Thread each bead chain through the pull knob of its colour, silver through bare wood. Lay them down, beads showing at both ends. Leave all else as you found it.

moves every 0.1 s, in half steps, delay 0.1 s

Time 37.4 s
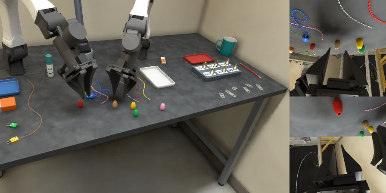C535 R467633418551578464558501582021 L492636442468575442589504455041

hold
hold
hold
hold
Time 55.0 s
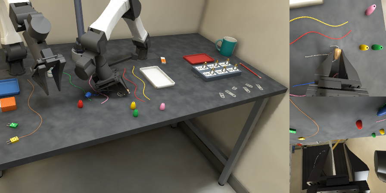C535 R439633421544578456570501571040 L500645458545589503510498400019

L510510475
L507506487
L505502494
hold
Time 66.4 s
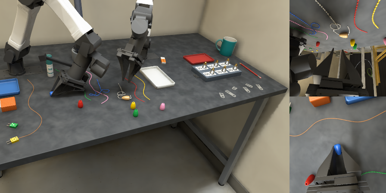C535 R428642442447583481453490588019 L497628457469572438591504459023

R500474504508506477500 L464502495498506502500
R499474508517514451500 L431508491500514502496
R499476512527522424500 L395522488500522502500
R501478514533528405500 L377534484500526502500
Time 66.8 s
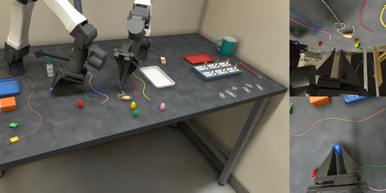C535 R428638443464593490457493590019 L489629456464572440588505453016

R505478511536530395500 L395544488498522500500
R510476503536530395500 L426546493498516500500
R513480495534530399500 L464534495500510500500
R513486487531528407500 L486518497500504500500
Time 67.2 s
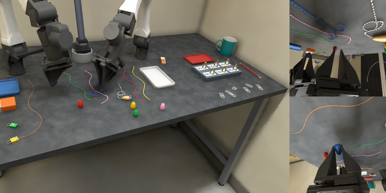C535 R430635444531594513473495596019 L471637454456571445581505442016

R512492481526522420500
R510494481520516436500
R507496487512510457500
R503498494506506475500
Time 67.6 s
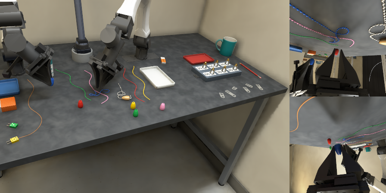C535 R432633440573566518485491598019 L470638454456571445581505441016

R498500498503502488500
R498500500
hold
hold
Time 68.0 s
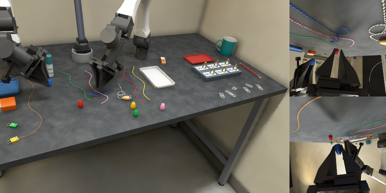C535 R432633440578560517486490599019 L470638454456571445581505441016

L504510500
L506520501
L504528502
L502530502
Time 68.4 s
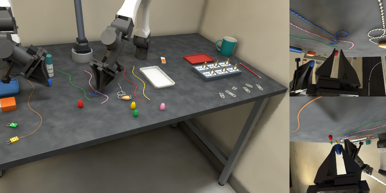C535 R432633440578560517486490599019 L471641455456571445581505441016

L500526500
L498520498
L498512498
L500508500
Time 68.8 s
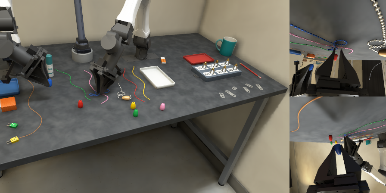C535 R432633440578560517486490599019 L471645455456571445581505441016

hold
L500502500500500500491
hold
hold
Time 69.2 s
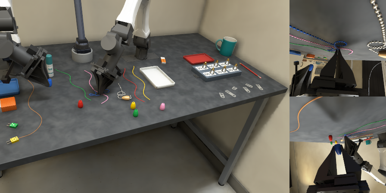C535 R432633440578560517486490599019 L471645455456571445581505441003

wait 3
L500500500
L500498500
L500490500
L500480502500502502500
L498466502500506502500
L496456500498510502500
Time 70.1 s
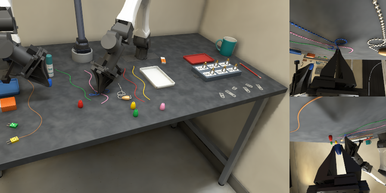C535 R432633440578560517486490599019 L471641455455571445580505440003

L496446500496512502500
L496436504496516504500
L495428506496518504500
L495426506496520504500
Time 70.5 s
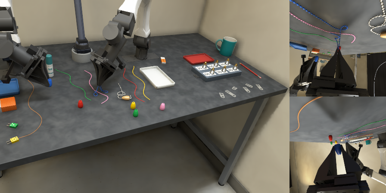C535 R432633440578560517486490599019 L470630455449568448574505433003

L493424507494520503500
L489422509493522505500
L487420507493522505500
L486420503493520505500
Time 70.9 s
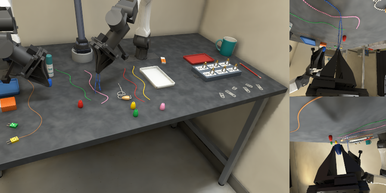C535 R432633440578560517486490599019 L468616456440565452565504424003

L482422498496518504500
L478424498496518504500
L471430493496514504500
L463436492498510502500
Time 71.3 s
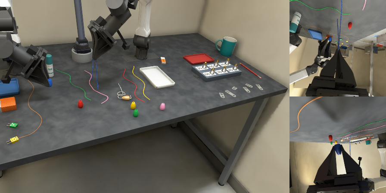C535 R432633440578560517486490599019 L464601455434561457556502417003

R504500504 L453448489500506502500
R507502507500500498500 L449458485
R511504509500502496500 L451476483
R513504509500504496500 L454490481
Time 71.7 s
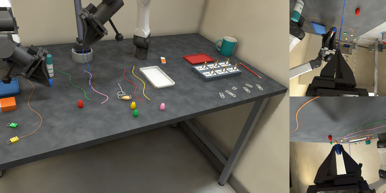C535 R433634441578560517486490599019 L455593452432560458554503416003

R517504510500504496500 L454504481
R519506512500504496500 L456512482502500500500
R521510510500506496500 L461514484502500500500
R521510508500506498500 L465510485
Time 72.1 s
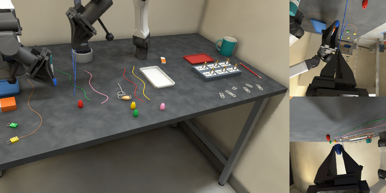C535 R436635443580558515488490599019 L447595449432561459554503416003

R521510508500506498500 L471508487
R519510508498506498500 L479508488
R519510508498508498500 L485506490
R517508508500506498500 L489504493
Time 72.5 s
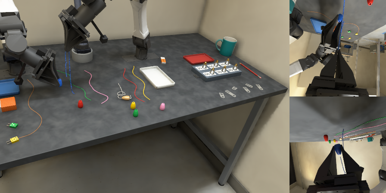C535 R441637444582556512492491599019 L443597447432561459554504416003

R515506508500506498500
R513506507 L496500496
R510506503498504498500
R508504501
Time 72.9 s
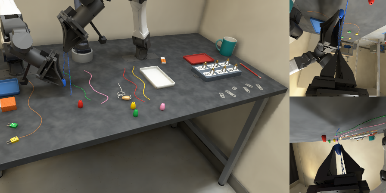C535 R443638446583555510494491599019 L442597447432561459554504416003

hold
R502500496500502500500
hold
hold
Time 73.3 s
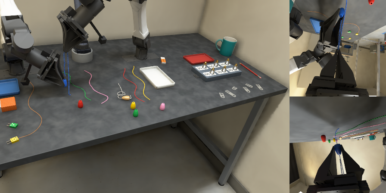C535 R443639446583555510494491599019 L442597447432561459554504416003

R500500498
hold
hold
hold
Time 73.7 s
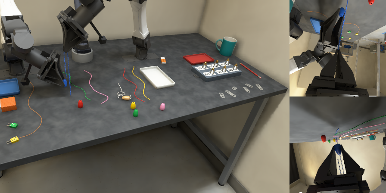C535 R443639446583555510494491599019 L442597447432561459554504416003

hold
hold
hold
hold
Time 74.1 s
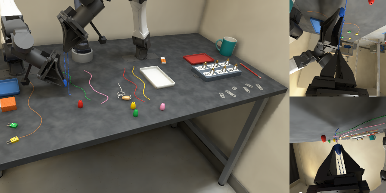C535 R443639446583555510494491599019 L442597447432561459554504416003

hold
hold
hold
hold
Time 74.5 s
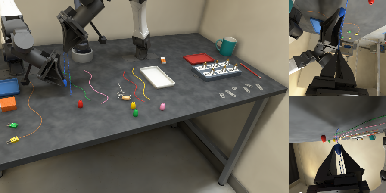C535 R443639446583555510494491599019 L442597447432561459554504416003

hold
hold
hold
hold
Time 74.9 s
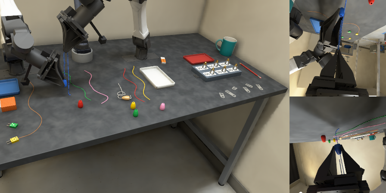C535 R443639446583555510494491599019 L442597447432561459554504416003

hold
hold
hold
hold
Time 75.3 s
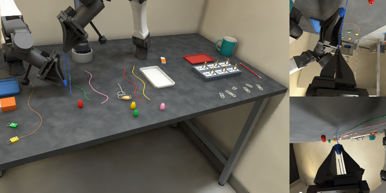C535 R443639446583555510494491599019 L442597447432561459554504416003

hold
hold
hold
hold
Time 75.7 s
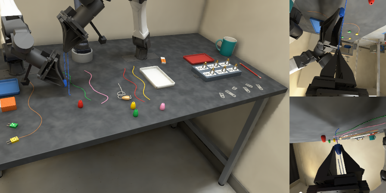C535 R443639446583555510494491599019 L442597447432561459554504416003

hold
hold
hold
hold
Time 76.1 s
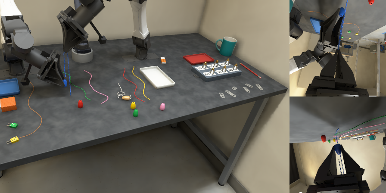C535 R443639446583555510494491599019 L442597447432561459554504416003

hold
hold
hold
hold
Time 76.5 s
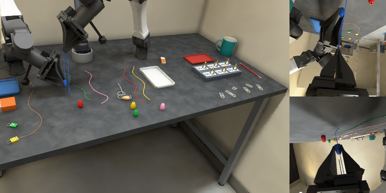C535 R443639446583555510494491599019 L442597447432561459554504416003

hold
hold
R507494495496500496500
R511490491495500493500
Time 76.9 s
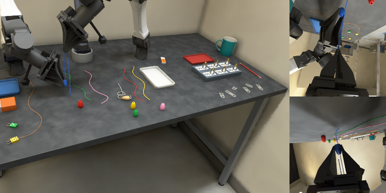C535 R443638445583555510494492599019 L442597447432561459554504416003

R515486491493498491500
R515486493495498489500
R511488495497498492500
hold
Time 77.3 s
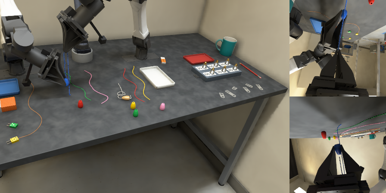C535 R445636444586551508493496600019 L442597447432561459554504416003

R504496500
hold
hold
hold
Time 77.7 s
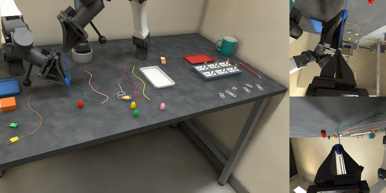C535 R446636444586551509493496600019 L442597447432561459554504416003

hold
hold
hold
hold
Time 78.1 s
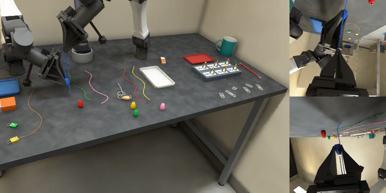C535 R446636444586551509493496600019 L442597447432561459554504416003

hold
hold
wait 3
R502496498
R500496498
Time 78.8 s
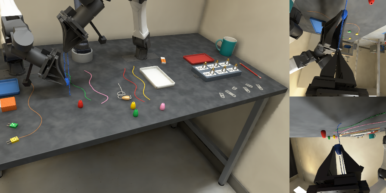C535 R446636444586550508493496600019 L442597447432561459554504416003

R500496498498500500500
hold
R498498500
R498498500
hold
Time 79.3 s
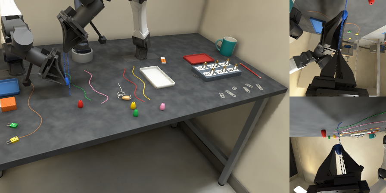C535 R445636444586550508493496600019 L442597447432561459554504416003

hold
R500498500
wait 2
R498500500500502502500
R498498502
hold
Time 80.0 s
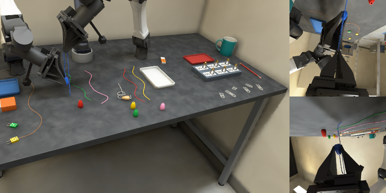C535 R445635444586551507493497600019 L442597447432561459554504416003

R498498500500500500500
R500490498496500498500
R502484498494500497500 L498502496
R498484496 L499510492
